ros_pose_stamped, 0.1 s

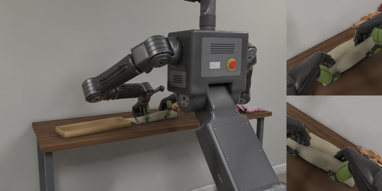R 465 -73 19, 2 25 -97, 98 17 6, 28, tips 16 24 124, 21 66 125, 4 67 125, -12 66 122, -27 70 110. L 438 61 18, 7 -24 -97, -100 -2 -7, 19, tips 17 -33 124, 21 -70 124, 3 -64 126, -13 -63 121, -28 -65 109. Base. Camera -835 728 376, 88 -45 -16, -46 -89 0
right_pose: {position: {x: 0.4646, y: -0.0733, z: 0.0188}, orientation: {x: -0.635, y: -0.762, z: -0.103, w: 0.074}}
right_gripper: {position: 0.0280}
right_thumb: {thumb_x: 0.0162, thumb_y: 0.0235, thumb_z: 0.1239}
right_index: {index_x: 0.0212, index_y: 0.0660, index_z: 0.1250}
right_middle: {middle_x: 0.0039, middle_y: 0.0671, middle_z: 0.1246}
right_ring: {ring_x: -0.0125, ring_y: 0.0664, ring_z: 0.1222}
right_little: {little_x: -0.0273, little_y: 0.0696, little_z: 0.1096}
left_pose: {position: {x: 0.4384, y: 0.0615, z: 0.0184}, orientation: {x: 0.706, y: -0.697, z: 0.109, w: 0.060}}
left_gripper: {position: 0.0185}
left_thumb: {thumb_x: 0.0168, thumb_y: -0.0334, thumb_z: 0.1236}
left_index: {index_x: 0.0211, index_y: -0.0703, index_z: 0.1243}
left_middle: {middle_x: 0.0035, middle_y: -0.0636, middle_z: 0.1259}
left_ring: {ring_x: -0.0130, ring_y: -0.0628, ring_z: 0.1214}
left_little: {little_x: -0.0280, little_y: -0.0648, little_z: 0.1093}
base: {forward: 0.0000, left: 0.0000, turn_left: 0.000}

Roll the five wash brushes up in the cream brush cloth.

right_pose: {position: {x: 0.4641, y: -0.0737, z: 0.0177}, orientation: {x: -0.638, y: -0.759, z: -0.103, w: 0.074}}
right_gripper: {position: 0.0130}
right_thumb: {thumb_x: 0.0152, thumb_y: 0.0305, thumb_z: 0.1229}
right_index: {index_x: 0.0212, index_y: 0.0620, index_z: 0.1240}
right_middle: {middle_x: 0.0039, middle_y: 0.0652, middle_z: 0.1245}
right_ring: {ring_x: -0.0123, ring_y: 0.0622, ring_z: 0.1219}
right_little: {little_x: -0.0273, little_y: 0.0690, little_z: 0.1096}
left_pose: {position: {x: 0.4384, y: 0.0613, z: 0.0164}, orientation: {x: 0.706, y: -0.697, z: 0.109, w: 0.060}}
left_gripper: {position: 0.0036}
left_thumb: {thumb_x: 0.0156, thumb_y: -0.0418, thumb_z: 0.1212}
left_index: {index_x: 0.0211, index_y: -0.0695, index_z: 0.1242}
left_middle: {middle_x: 0.0045, middle_y: -0.0566, middle_z: 0.1239}
left_ring: {ring_x: -0.0130, ring_y: -0.0630, ring_z: 0.1212}
